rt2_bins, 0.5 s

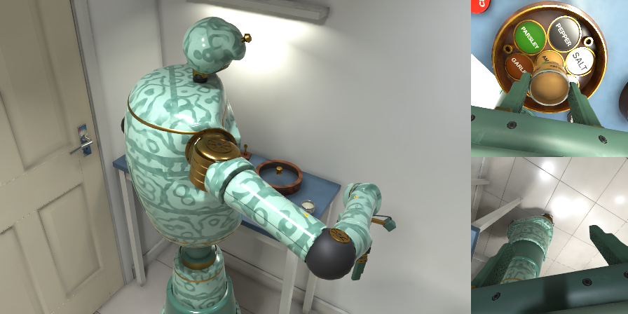R 385 -277 224, 0 0 -100, 0 -100 0, 110. L 90 394 101, 0 0 -100, 100 -1 0, 53. Base. Camera -61 -974 1051, 15 82 -55, 99 -16 3

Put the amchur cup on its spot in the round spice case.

0 128 128 128 128 128 128 0 128 129 113 128 128 127 155 128 128 128
